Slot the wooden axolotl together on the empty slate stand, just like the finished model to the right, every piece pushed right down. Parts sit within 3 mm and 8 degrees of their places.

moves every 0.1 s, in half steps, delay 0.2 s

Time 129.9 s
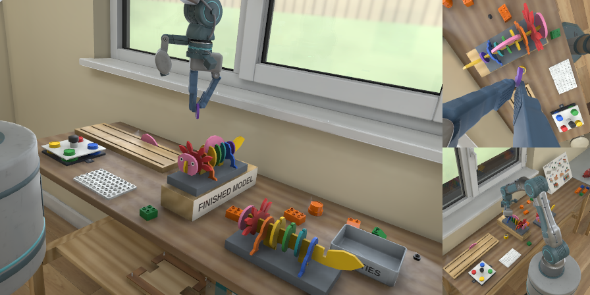C521 R491563480500600501401500488005e429441436

R572498414498522498500
R572500413500520498500
R572502412500520498500
R571504412500522498500
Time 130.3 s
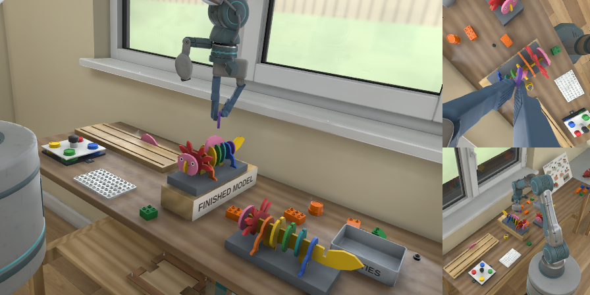C521 R508563460500600501400499506005e437443428

R570508413498522498500
R571510414498522498500
R570512414498520498500
R569514413500520498500
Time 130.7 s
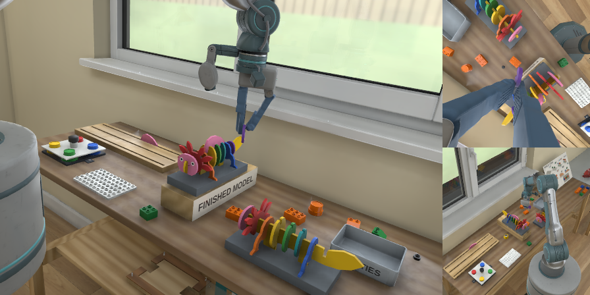C521 R522565443500600501402500520005e446448421

R568518414500522498500
R568522415499522498500
R568524417499522498500
R567526416499520498500
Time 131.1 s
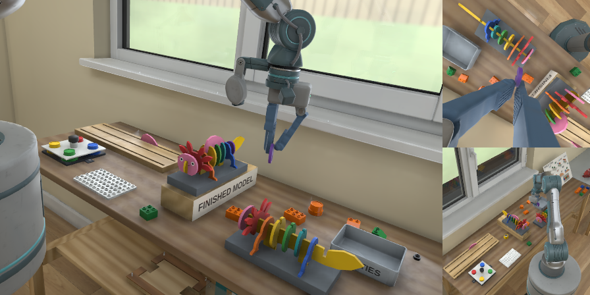C521 R539570423500600501407499536005e456456413

R567530416499520498500
R564536418499522498500
R564542421499522498500
R560550426499520498500
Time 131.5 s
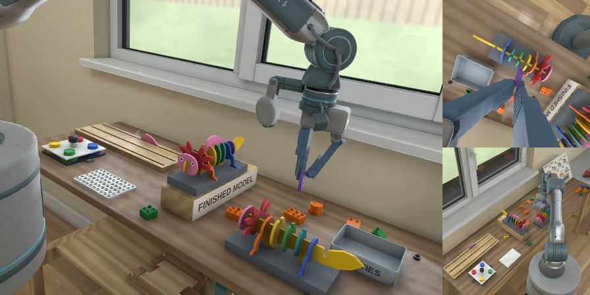C521 R553577406500600501414499551005e466470404

R551558434499520498500
R531550460
R511536487499504498500
R498514501
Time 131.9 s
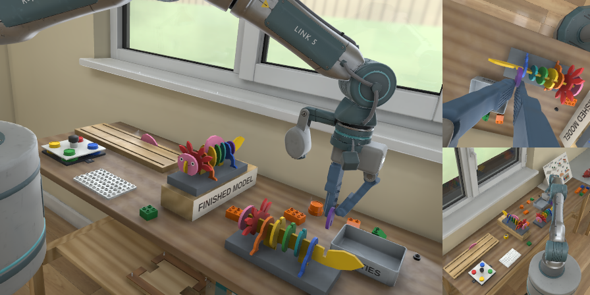C521 R563588394499600501420499560005e475487398

R494504502499500498500
R496496501
hold
hold
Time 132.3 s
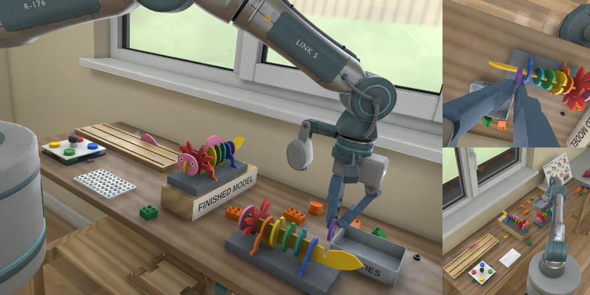C521 R563590394500600500420500560005e475487398

hold
R497498502
R495498504
hold
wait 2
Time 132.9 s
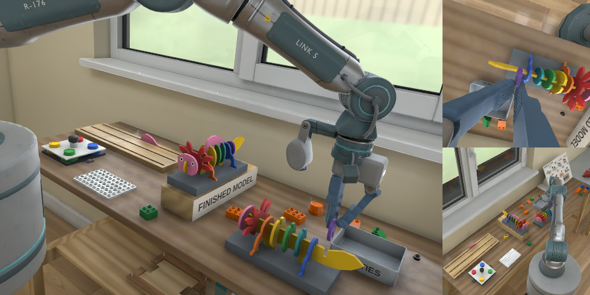C521 R562590395500600500420500560005e475487398

R497508500501504502500
R497518500502506503500
R497518500502504503500
R497512500
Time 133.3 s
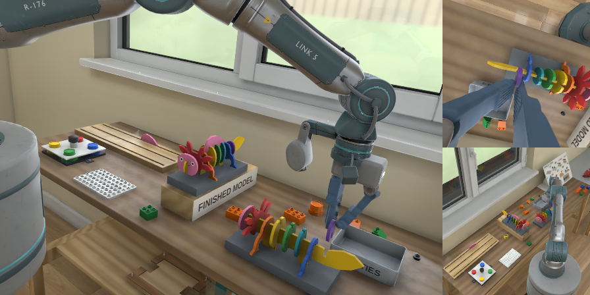C521 R563593395498600501422498562005e476490398

R497518500
R497528500
R497532500
R496530501
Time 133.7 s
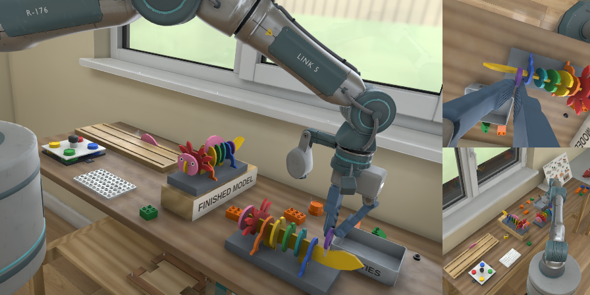C521 R563597395498600502422498562005e477493398

R497524500
R497518500
R494514499
R496508501
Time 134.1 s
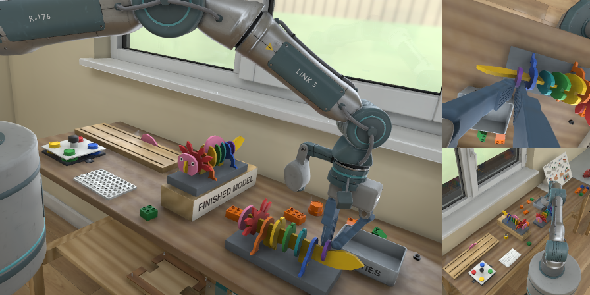C521 R563603395498600501422498562005e478497398

R496502501
hold
hold
R496498501502500499510
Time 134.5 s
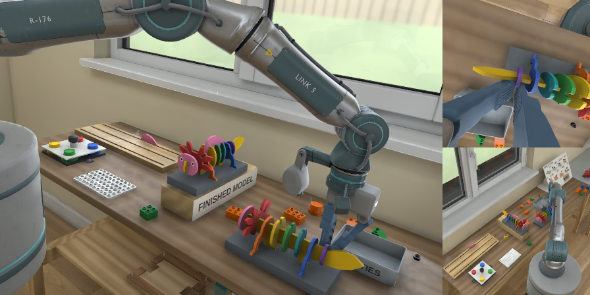C521 R562605395498600501422498562005e478498398

hold
hold
hold
hold
hold
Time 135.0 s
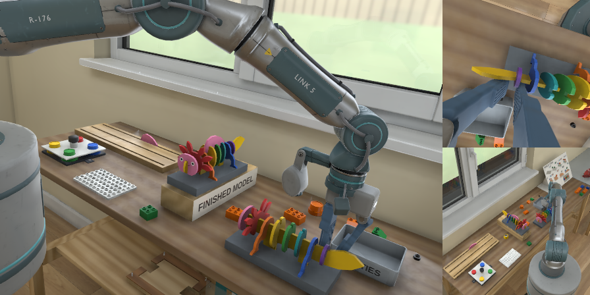C521 R562605395499600502421498562016e478497397

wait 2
R497482500
R497464500
R497430500
R494406505
R477400528500490500500
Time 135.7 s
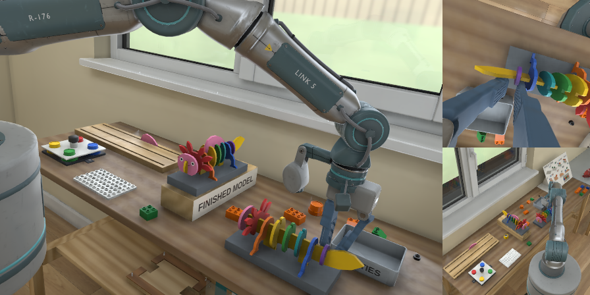C521 R562600395499600502421498562016e477493397

R455416556498480501500
R440432574498474501500
R434444581500474500500
R431452584501474502500
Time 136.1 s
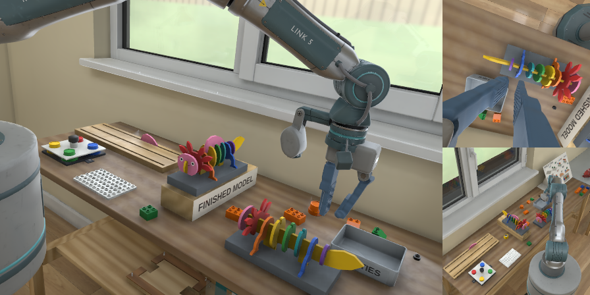C521 R555580405499600501415498552016e469475403

R430456586501474502500
R430462589500474500500
R427466590500474500500
R426470589501474502500
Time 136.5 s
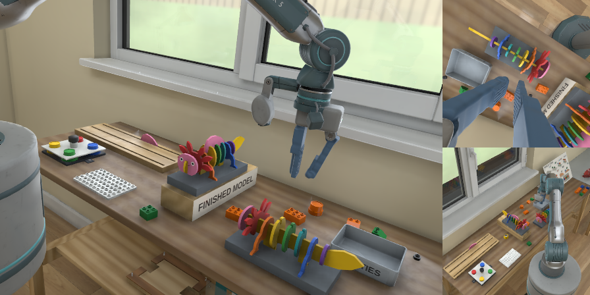C521 R541572423499600501406499535016e459460412

R427474588501474502500
R429480591501476502500
R427482591500476502500
R426486592500474500500
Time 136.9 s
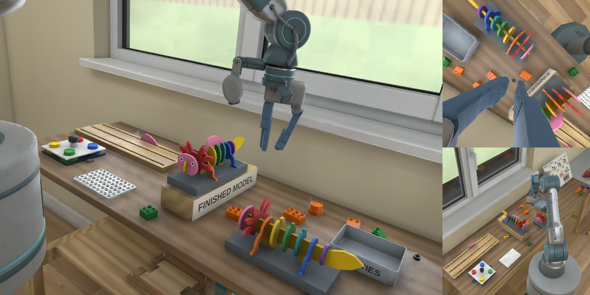C521 R526567442499600500402499517016e449451420

R427490592500474500500
R426494592502474500500
R426496592502474502500
R426498592502476502500
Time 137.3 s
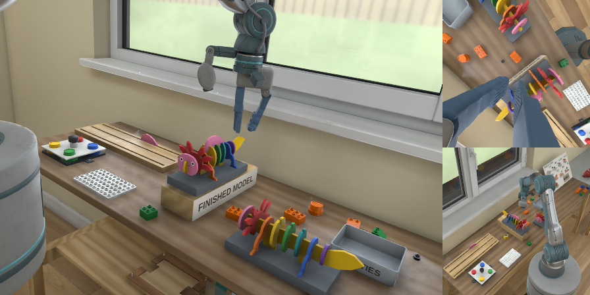C521 R511565461499600500400499498016e441446429

R425504591500476500500
R425508590500474500500
R425510591502474500500
R427514591502474500500
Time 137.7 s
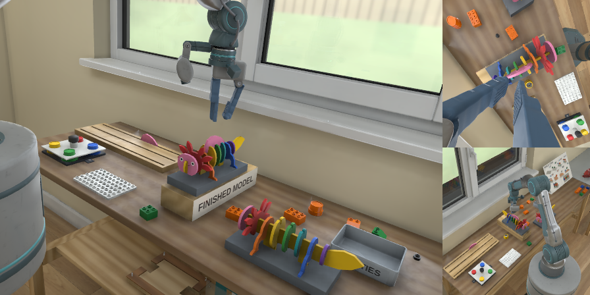C521 R498566478499600499402499482016e434445438

R429518591502474501500
R428522588502476501500
R429524589502476501500
R429526587502474501500
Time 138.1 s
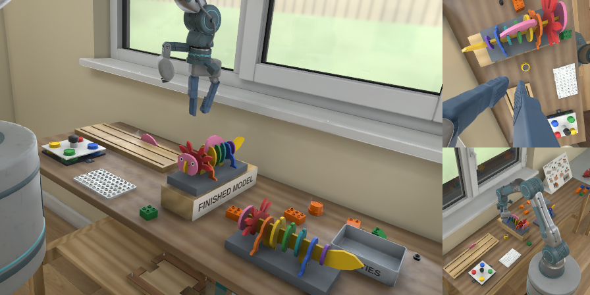C521 R481570500500600499407499462016e428447448

R429530586502474501500
R431534586502474501500
R432538583502474501500
R433542583502474501500
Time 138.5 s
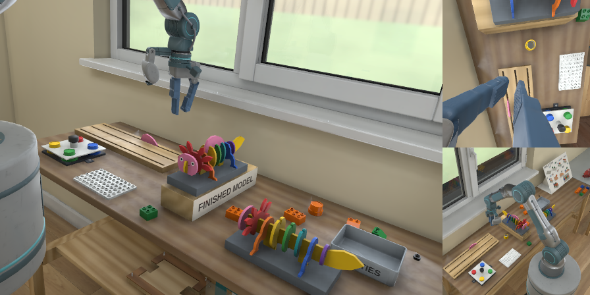C521 R469576516500600499415499447016e423452460

R433546580503476500500
R436552579503476500500
R438556576503474500500
R443566570503474500500
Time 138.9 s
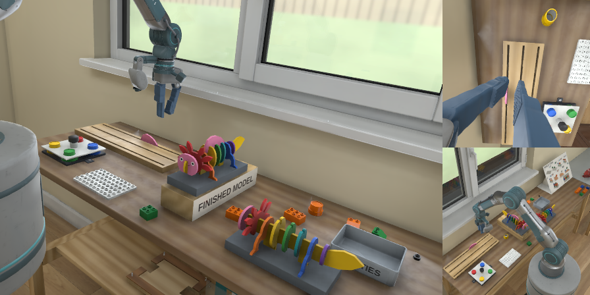C521 R453587536500600499428499431016e418462473

R451570559501476499500
R472558534
R491538512503494500500
R503516498
